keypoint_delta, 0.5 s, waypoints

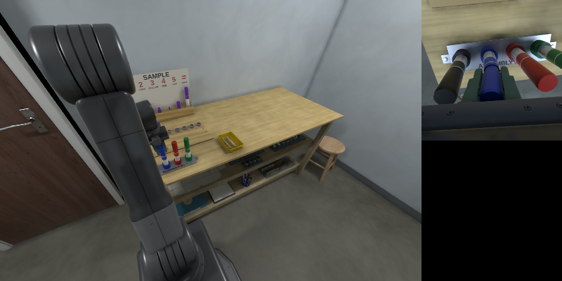R -239 521 532, 9 99 4, 89 -10 44, 26. Base. Camera 1471, 0 65 76, 100 0 0

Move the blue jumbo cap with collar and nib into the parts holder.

R514494505500496502455506480 B500500500
